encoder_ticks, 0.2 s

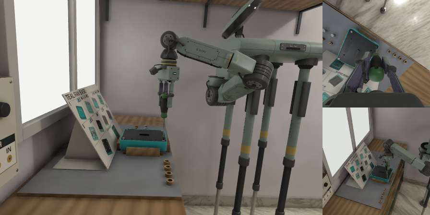R joints -101 109 65 110 63 106 -48, 530 272 1000, 0 1 -100, -53 85 1, 31. Torso joints 586. Base. Camera 600 1152 1144, -5 -98 -19, -100 4 6
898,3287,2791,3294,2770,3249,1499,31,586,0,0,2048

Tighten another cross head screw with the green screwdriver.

903,3279,2789,3290,2772,3258,1814,23,586,0,0,2048
